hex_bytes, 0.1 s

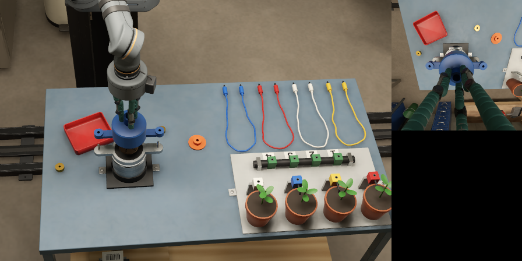R -84 1381 1024, 1 100 -1, 67 0 74, 26. Camera 1634, 6 81 58, 100 -7 0

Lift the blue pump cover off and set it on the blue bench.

81E8FB7D980F80F865DFA
